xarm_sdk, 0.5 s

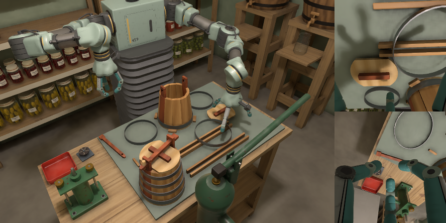R 381 -287 261, 1 -1 -100, 100 9 1, 34, tips 0 -25 146, 21 13 147, -21 13 146. L 627 162 84, 0 -1 -100, 57 -82 1, 142, tips 0 97 137, 84 -48 137, -83 -48 138. Base. Camera 1245 -476 856, -67 35 -65, 49 87 -4
right.set_servo_cartesian([381.2, -286.9, 261.1, 179.5, 0.4, 94.9])
right.set_gripper_position(202)
right.move_thumb(0.0, -25.3, 146.2)
right.move_index(21.3, 12.5, 146.7)
right.move_middle(-21.1, 12.5, 146.3)
left.set_servo_cartesian([626.9, 161.9, 84.1, 179.3, 0.3, 34.5])
left.set_gripper_position(850)
left.move_thumb(0.0, 97.3, 137.0)
left.move_index(84.1, -48.2, 136.8)
left.move_middle(-83.5, -48.3, 137.6)
base.move(0.0, 0.0, 0.0)

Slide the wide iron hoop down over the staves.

right.set_servo_cartesian([383.3, -290.3, 259.1, 179.6, 0.3, 94.9])
right.set_gripper_position(204)
right.move_thumb(0.0, -25.2, 146.2)
right.move_index(21.6, 12.8, 146.8)
right.move_middle(-20.8, 12.5, 146.2)
left.set_servo_cartesian([628.6, 158.9, 83.4, 179.6, 0.3, 34.4])
left.move_thumb(0.0, 96.4, 137.1)
left.move_index(84.2, -48.2, 136.7)
left.move_middle(-83.6, -48.5, 137.5)
